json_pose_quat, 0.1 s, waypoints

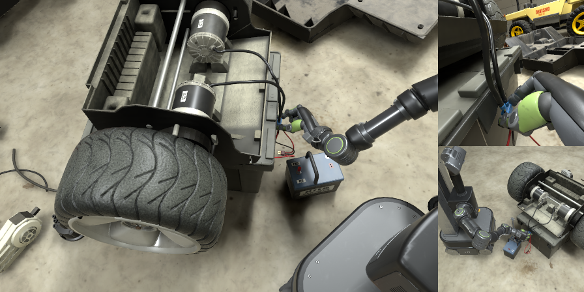R 531 -124 244, 67 47 -57, 62 -78 8, 8, tips 16 32 114, 21 62 112, 7 51 61, -12 48 55, -26 45 51. Camera 172 295 1119, 42 -23 -88, -63 -77 -10
{"arm": {"position": [0.531, -0.124, 0.244], "rotation": [0.118, -0.831, -0.310, -0.447], "gripper": 0.008, "thumb": [0.016, 0.032, 0.114], "index": [0.021, 0.062, 0.112], "middle": [0.007, 0.051, 0.061], "ring": [-0.012, 0.048, 0.055], "little": [-0.026, 0.045, 0.051]}}

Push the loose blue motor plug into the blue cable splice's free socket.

{"arm": {"position": [0.530, -0.124, 0.245], "rotation": [0.117, -0.829, -0.310, -0.451], "gripper": 0.000, "thumb": [0.021, 0.058, 0.104], "index": [0.021, 0.046, 0.107], "ring": [-0.012, 0.047, 0.055]}}
